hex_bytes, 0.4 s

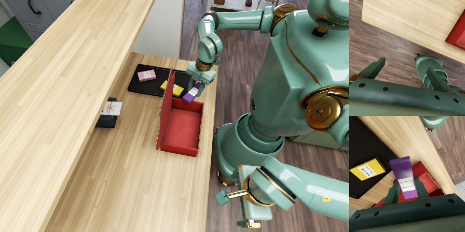R 113 623 523, -16 96 -23, 78 -1 -62, 38. L 198 539 71, 0 100 0, 3 0 100, 110. Base. Camera 731, 3 85 53, 100 -4 0

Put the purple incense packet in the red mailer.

4499AA91B73283C4A5FEE800800800800800800000800800800
